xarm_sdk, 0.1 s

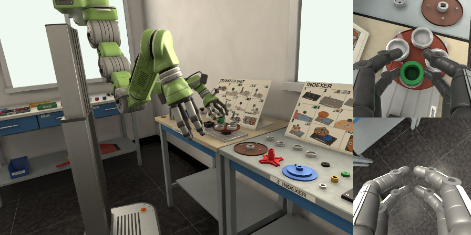R 315 -697 248, 29 -22 -93, -36 -93 10, 4, tips 18 -10 147, 18 10 147, -18 10 147, -18 -10 147. L 643 -96 101, 36 -60 -71, -86 -51 0, 30, tips 18 23 147, 18 -23 146, -18 -24 147, -18 24 147. Base. Camera 153 -1280 455, 19 95 -26, 97 -21 -8
right.set_servo_cartesian([315.2, -696.6, 247.5, 173.8, -20.2, -19.3])
right.set_gripper_position(28)
right.move_thumb(18.4, -9.9, 146.7)
right.move_index(18.4, 10.3, 147.0)
right.move_middle(-18.4, 10.3, 147.0)
right.move_ring(-18.4, -9.9, 146.9)
left.set_servo_cartesian([642.7, -96.5, 101.3, -179.9, -44.5, -59.6])
left.set_gripper_position(202)
left.move_thumb(18.4, 23.1, 147.0)
left.move_index(18.4, -22.9, 146.3)
left.move_middle(-18.4, -24.4, 146.7)
left.move_ring(-18.4, 24.5, 146.6)
base.move(0.0, 0.0, 0.0)

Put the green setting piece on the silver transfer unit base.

right.set_servo_cartesian([315.0, -696.5, 247.6, 173.8, -20.2, -19.3])
right.set_gripper_position(27)
right.move_thumb(18.4, -10.1, 146.5)
right.move_index(18.4, 9.9, 146.4)
right.move_middle(-18.4, 9.9, 146.4)
right.move_ring(-18.4, -9.8, 147.0)
left.set_servo_cartesian([643.4, -96.5, 96.4, -179.8, -44.5, -59.6])
left.set_gripper_position(205)
left.move_thumb(18.4, 23.3, 147.1)
left.move_index(18.4, -23.3, 146.4)
left.move_middle(-18.4, 12.6, 128.8)
left.move_ring(-18.4, -12.4, 128.7)
base.move(0.0, 0.1, 0.0)
